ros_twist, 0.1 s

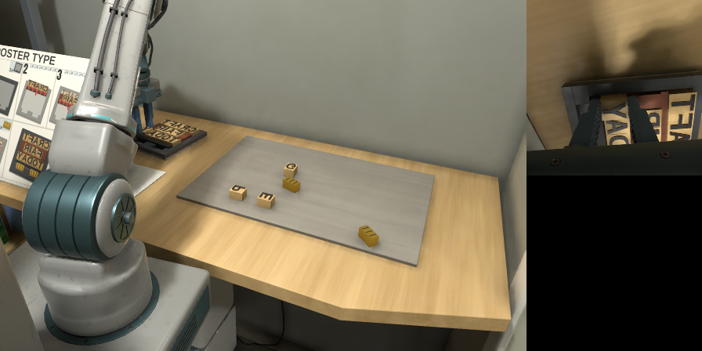R 595 241 42, 0 -1 -100, 96 -27 0, 29. Base. Camera -306 -354 503, 83 24 -51, 28 -96 2

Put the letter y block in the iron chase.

twist: {linear: {x: -0.002, y: 0.002, z: -0.017}, angular: {x: 0.00, y: 0.00, z: 0.00}}
gripper: {position: 0.025}
cmd_vel: {linear: {x: 0.000, y: 0.000}, angular: {z: 0.00}}
